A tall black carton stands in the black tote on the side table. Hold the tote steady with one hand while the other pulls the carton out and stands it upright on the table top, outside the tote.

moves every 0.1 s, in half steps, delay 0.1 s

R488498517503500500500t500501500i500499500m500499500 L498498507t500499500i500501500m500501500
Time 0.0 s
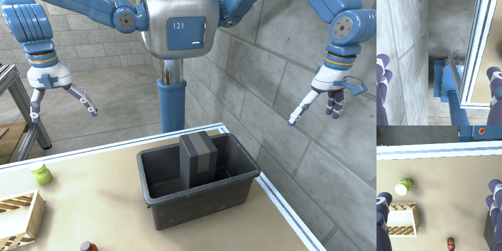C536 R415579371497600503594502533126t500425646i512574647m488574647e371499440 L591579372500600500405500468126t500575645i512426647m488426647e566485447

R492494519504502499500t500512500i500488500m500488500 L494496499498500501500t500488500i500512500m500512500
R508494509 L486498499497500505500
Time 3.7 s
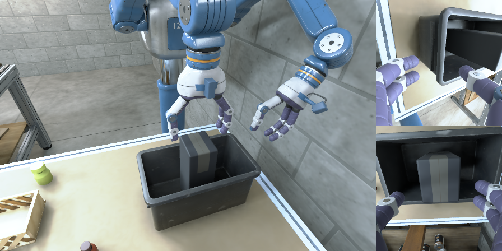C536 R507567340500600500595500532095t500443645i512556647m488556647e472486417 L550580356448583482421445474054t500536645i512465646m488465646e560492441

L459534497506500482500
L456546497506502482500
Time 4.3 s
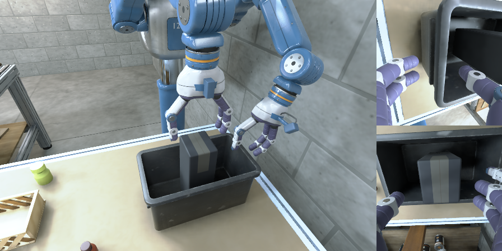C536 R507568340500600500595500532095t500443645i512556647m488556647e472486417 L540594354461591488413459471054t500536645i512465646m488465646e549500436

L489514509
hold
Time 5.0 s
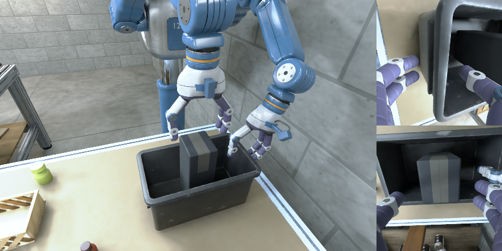C536 R507568341500600500595500532095t500443645i512556647m488556647e472486417 L539598353461591487413459471054t500536645i512465646m488465646e548502435

R494538518
R495556517500500500500 Lt500496500i500505500m500505500
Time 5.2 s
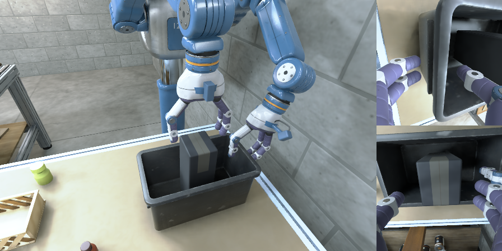C536 R507570341500600500595500532095t500443645i512556647m488556647e472486416 L539598353461591487413459471047t500532645i512468646m488468646e548502435

R496566514 Lt500496500i500504500m500504500
R496564511 Lt500496500i500504500m500504500
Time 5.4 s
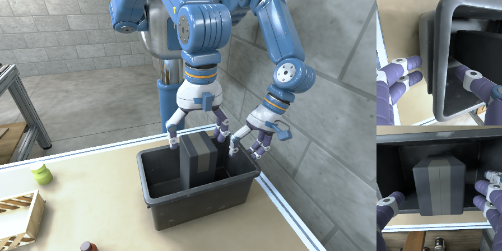C536 R506577342500600500595500532095t500443645i512556647m488556647e473487416 L539598353461591487413459471043t500530645i512470646m488470646e548502435

R499552508 Lt500496500i500504500m500504500
R499536508 Lt500496500i500504500m500504500
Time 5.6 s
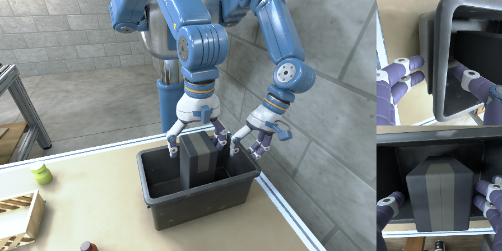C536 R506584342500600500595500532095t500443645i512556647m488556647e473490415 L539598353461591487413459471038t500528645i512472646m488472646e548502435

R498518507 Lt500496500i500504500m500504500
Lt500496500i500504500m500504500
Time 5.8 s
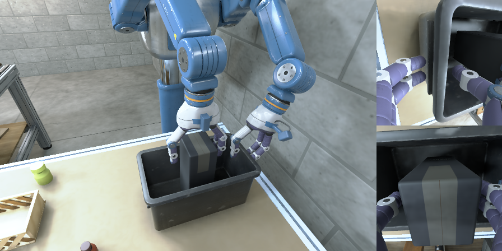C536 R506587342500600500595500532095t500443645i512556647m488556647e474492414 L539598353461591487413459471034t500526645i512475646m488475646e548502435

R499500508 Lt500496500i500504500m500504500
Lt500496500i500504500m500504500
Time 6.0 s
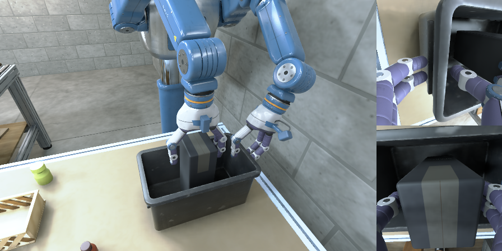C536 R506587342500600500595500532095t500443645i512556647m488556647e474492413 L539598353461591487413459471029t500523645i512477646m488477646e548502435

Lt500496500i500504500m500504500
Lt500496500i500504500m500504500
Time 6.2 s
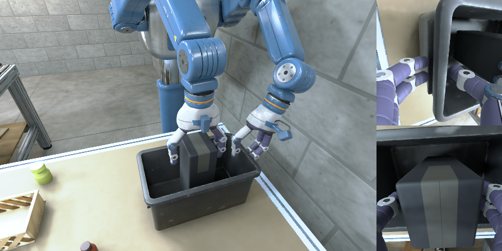C536 R506588342500600500595500532095t500443645i512556647m488556647e474492413 L539598353461591487413459471025t500521645i512479646m488479646e548502435

Lt500496500i500504500m500504500
R498496510 Lt500496500i500499500m500499500
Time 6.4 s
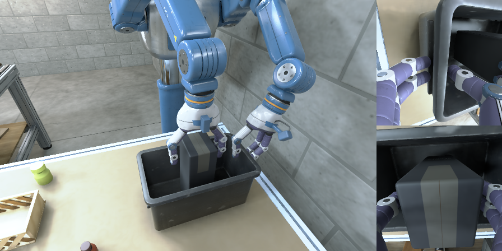C536 R506588342500600500595500532095t500443645i512556647m488556647e474492413 L539598353461591487413459471020t500519645i512481646m488481646e548502435

Lt500496500
Lt500496500
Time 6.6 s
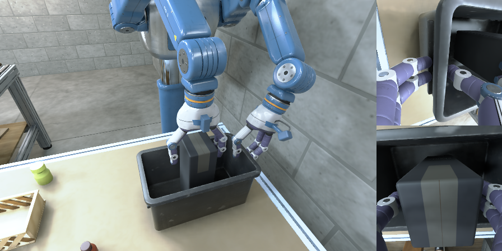C536 R506587342500600500595500532095t500443645i512556647m488556647e474492413 L539598353461591487413459471017t500516645i512482646m488482646e548502435

Lt500496500
R498500510 Lt500496500
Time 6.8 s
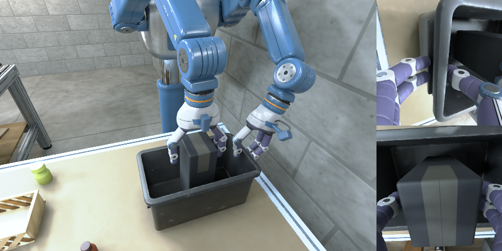C536 R506587342500600500595500532095t500443645i512556647m488556647e474492413 L539598353461591487413459471017t500514645i512480646m488480646e548502435

Lt500496500
R498498510 Lt500496500
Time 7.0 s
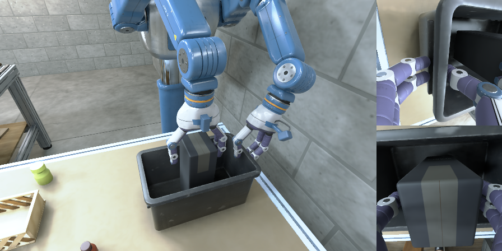C536 R506587342500600500595500532095t500443645i512556647m488556647e474492414 L539598353461591487413459471014t500512645i512480646m488480646e548502435

Lt500496500
Lt500499500i500501500m500501500
Lt500497498i500503499m500503499
Lt500494496i500506498m500506498
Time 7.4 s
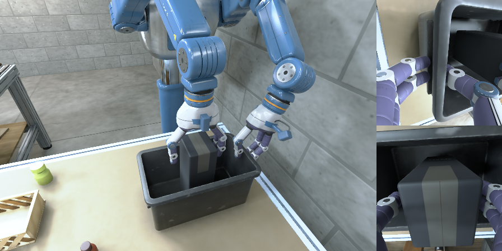C536 R506587342500600500595500532095t500443645i512556647m488556647e474492414 L538598353461591487413459471012t500509645i512480646m488480646e548502435

Lt500492496i500506498m500506498
Li500505499m500505499
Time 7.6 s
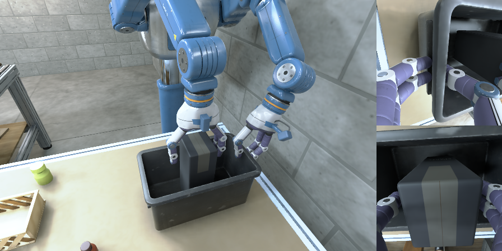C536 R506587342500600500595500532095t500443645i512556647m488556647e474492414 L538598353461591487413459471007t500508644i512483645m488483645e548502435

hold
Lt500494498i500503500m500503500
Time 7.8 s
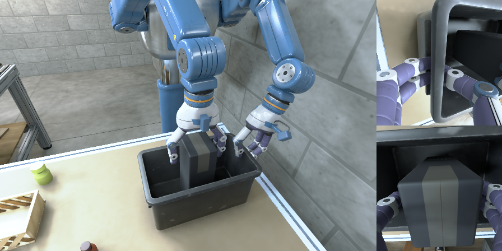C536 R506587342500600500595500532095t500443645i512556647m488556647e474492414 L538598353462591487413459471003t500506643i512486645m488486645e548502435

Rt500507501i500496500m500496500
Rt500507501
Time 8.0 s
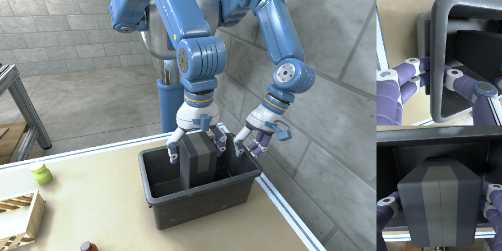C536 R506587342500600500595500532095t500443645i512555647m488555647e474492414 L538598353462591487413459471002t500505643i512486645m488486645e548502435

Rt500506500 Lt500494498i500504499m500504499
Rt500502500i500496500m500496500
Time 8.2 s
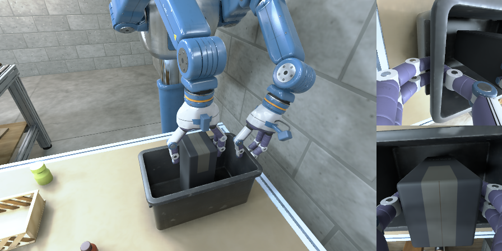C536 R506587342500600500595500532087t500448646i512553647m488553647e474492414 L539598353462591487413459471002t500505644i512486645m488486645e548502435

Ri500496500m500496500
Rt500496500i500496500m500496500 Lt500494497
Ri500496500m500496500 Lt500493497i500505499m500504499
Ri500496500m500496500
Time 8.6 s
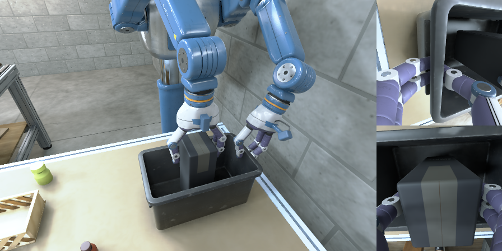C536 R506587342500600500595500532084t500447646i512548647m488548647e474492414 L539598353462591487413459471001t500505644i512486645m488487645e548502435

Ri500496500m500496500
Ri500495500m500495500
Rt500499500i500495500m500495500
Ri500495500m500495500
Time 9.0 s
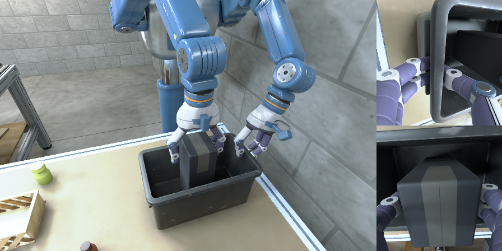C536 R506587342500600500595500532081t500446646i512544647m488544647e474492414 L539597353462591487413459471001t500505644i512487646m488487645e548502435

Rt500505500i500499500m500499500
Rt500513500i500494500m500494500
Rt500521499i500488499m500488499
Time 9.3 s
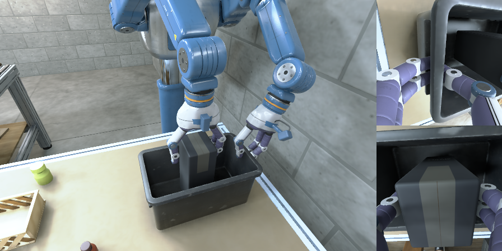C536 R506587342500600500595500532080t500446646i512543647m488543647e474492414 L539597353462591487413459471001t500505644i512487646m488487645e548502435

Rt500525497i500482498m500482498
hold
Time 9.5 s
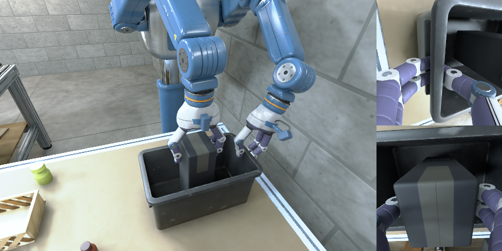C536 R506587342500600500595500532067t500456646i512540647m488540647e474492414 L539597353462591487413459471001t500505644i512487646m488487645e548502435

Rt500524495i500479496m500479496
Ri500478496m500478496
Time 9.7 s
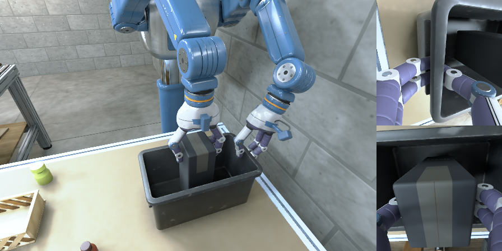C536 R506587342500600500595500532063t500458645i512539647m488539647e474492414 L539597353462591487413459471001t500505644i512487646m488487645e548502435

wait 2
R498496510
R498492510
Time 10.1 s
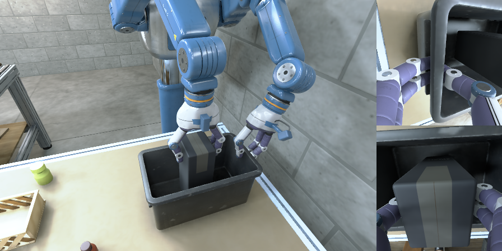C536 R506587342500600500595500532062t500458645i512538647m488538647e474492414 L539597353462591487413459471001t500505644i512487646m488487645e548502435

R499486508
R499474508
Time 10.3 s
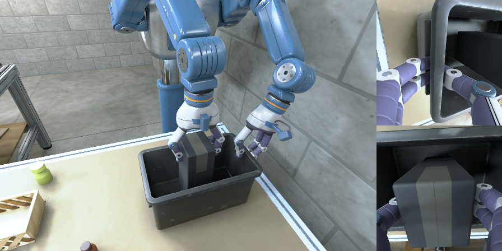C536 R506587342500600500595500532062t500458645i512538647m488538647e474491414 L539598353462591487413459471001t500505644i512487646m488487645e548502435

R499460508
R499442511
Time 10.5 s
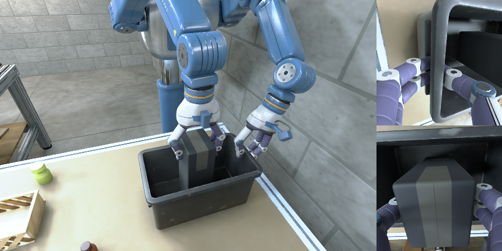C536 R506584342500600500595500532062t500458645i512538647m488538647e474491414 L539597353462591487413459471001t500505644i512487645m488487645e548502435

R497428513
R496422514
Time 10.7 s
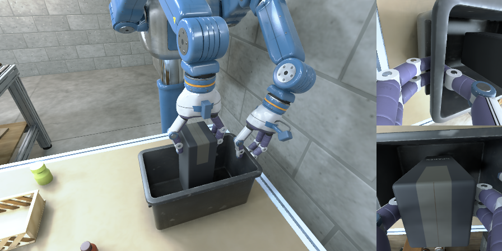C536 R506577342500600499595500532062t500458645i512538647m488538647e473488416 L539598353462591487413459471001t500505644i512487645m488487645e548502435

R494414515
R494414515503500500500
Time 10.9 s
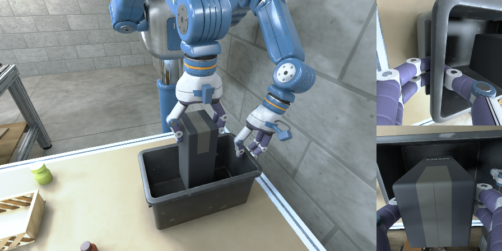C536 R506569342500600499595500532062t500458645i512538647m488538647e472485417 L539598353462591487413459471001t500505644i512487645m488487645e548502435

R494424518504500502500
R494436518
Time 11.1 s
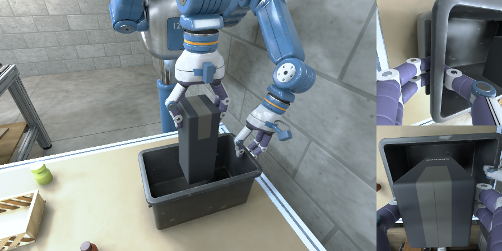C536 R506559342501600500595500532062t500458645i512537647m488538647e471482419 L538598353462591487413459471001t500505644i512487645m488487645e548502435

R494448518
R492466519504500502500
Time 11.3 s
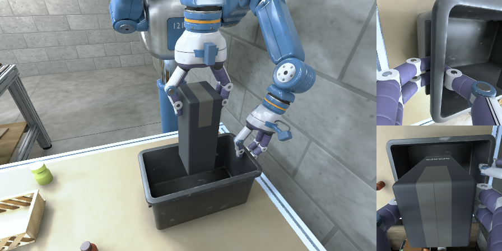C536 R506552342500600499595500532062t500458645i512537647m488538647e471480421 L538598353462591487413459471001t500505644i512487645m488487645e548502435

R492480519
R491494518
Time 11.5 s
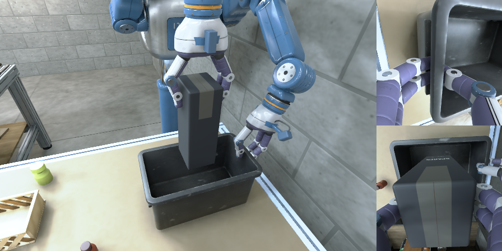C536 R506548342500600500595500532062t500458645i512537647m488538647e470479421 L539598353462591487413459471001t500505644i512487645m488487645e548502435

R492502519
hold
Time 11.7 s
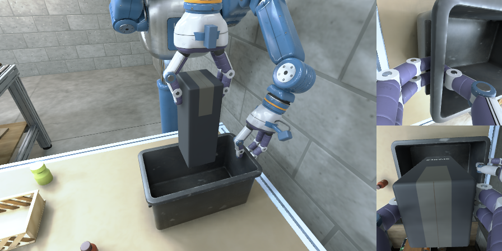C536 R506547342500600500595500532062t500458645i512537647m488538647e470479421 L539598353462591487413459471001t500505644i512487645m488487645e548502435

R494508518
hold
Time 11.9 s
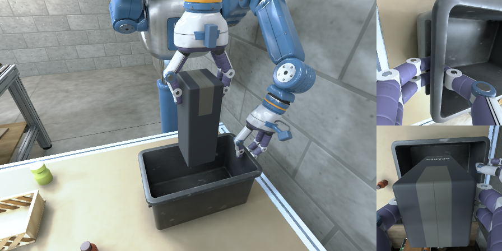C536 R506547342500600500595500532062t500458645i512537647m488538647e470479421 L538598353462591487413459471001t500505644i512487645m488487645e548502435

hold
R487506518
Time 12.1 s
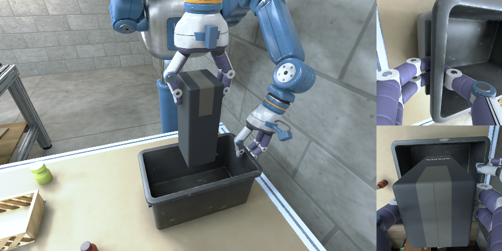C536 R506547342500600500595500532062t500458645i512537647m488538647e470479421 L539598353462591487413459471001t500505644i512487645m488487645e548502435

R480504516
R467502514
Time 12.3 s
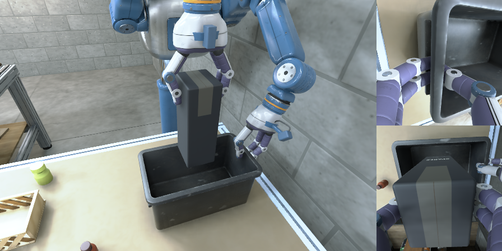C536 R505547342500600500595500532062t500458645i512537647m488538647e470479421 L539598353462591487413459471001t500505644i512487645m488487645e548502435

R455502511501500502500
R439500508
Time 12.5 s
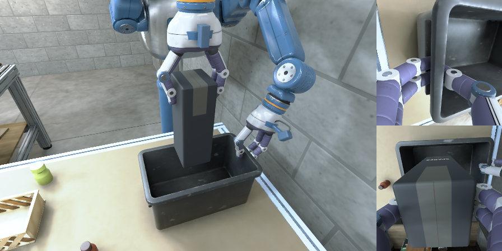C536 R502546342500600500595500532062t500458645i512537647m488538647e468478421 L539598353462591487413459471001t500505644i512487645m488487645e548502435

R428496507500500500500
R416496504
